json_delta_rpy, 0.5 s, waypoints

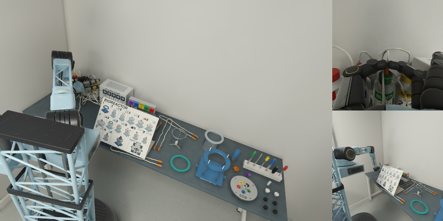R 918 282 968, 94 -30 16, -32 -95 7, 0, tips 0 -13 159, 30 118 163, 0 9 160, -30 113 166. Base. Camera -588 -432 2015, 78 1 -62, 15 -97 17

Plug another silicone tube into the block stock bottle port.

{"arm": {"position": {"x": -0.3, "y": 2.0, "z": 2.0}, "rotation": {"roll": -0.5, "pitch": 0.8, "yaw": -0.1}, "grip": 0.11, "thumb": {"thumb_x": 0.0, "thumb_y": -9.2, "thumb_z": -1.5}, "index": {"index_x": 0.0, "index_y": 6.3, "index_z": -5.2}, "middle": {"middle_x": 0.0, "middle_y": 9.4, "middle_z": -0.7}, "ring": {"ring_x": 0.0, "ring_y": 8.5, "ring_z": -6.2}}, "base": {"forward": 0.4, "left": 0.0, "turn_left": 0.0}}
